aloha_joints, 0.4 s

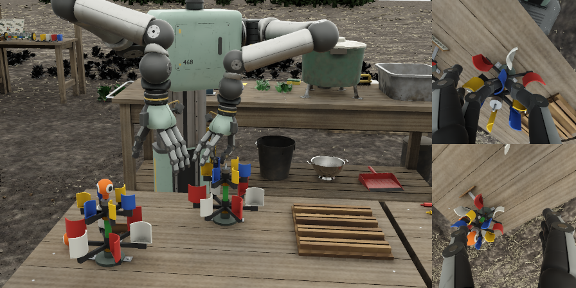R joints 120 41 -126 97 -73 20 107, 554 -290 1134, -1 0 -100, 82 57 -1, 126, tips 0 -75 145, 23 75 147, 0 74 147, -23 75 146. L joints 95 13 -106 123 -66 -8 120, 353 -31 1029, 2 -16 -99, -20 97 -16, 1, tips 0 11 145, 23 -79 145, 0 -8 147, -23 -80 144. Torso joints 873. Base. Camera 1661 -599 1550, -87 37 -31, 39 92 1
[1.666, 0.221, -1.848, 2.146, -1.153, -0.133, 2.092, 0.01, 0.000, 0.011, 0.145, 0.023, -0.079, 0.145, 0.000, -0.008, 0.147, -0.023, -0.080, 0.144, 2.095, 0.720, -2.196, 1.696, -1.272, 0.354, 1.875, 1.00, 0.000, -0.075, 0.145, 0.023, 0.075, 0.147, 0.000, 0.074, 0.147, -0.023, 0.075, 0.146, 0.873, 0.000, 0.000, 0.000]

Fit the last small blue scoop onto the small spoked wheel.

[1.666, 0.221, -1.849, 2.145, -1.153, -0.133, 2.090, 0.10, 0.000, 0.018, 0.144, 0.023, -0.086, 0.141, 0.000, -0.016, 0.146, -0.023, -0.087, 0.140, 2.095, 0.721, -2.196, 1.696, -1.272, 0.354, 1.874, 1.00, 0.000, -0.076, 0.145, 0.023, 0.074, 0.147, 0.000, 0.074, 0.147, -0.023, 0.075, 0.146, 0.873, 0.000, 0.000, 0.000]
